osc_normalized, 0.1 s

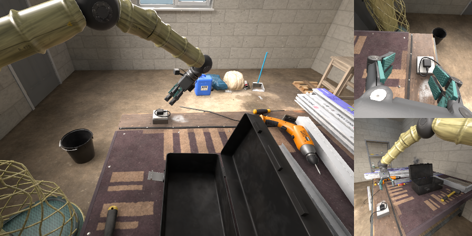R 840 -374 187, -45 46 -76, 82 54 -16, 90. Camera 257 -936 654, 60 53 -59, 67 -74 1

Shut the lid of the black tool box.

[-0.008, -0.156, 0.081, -0.094, -0.008, -0.072, -0.61]
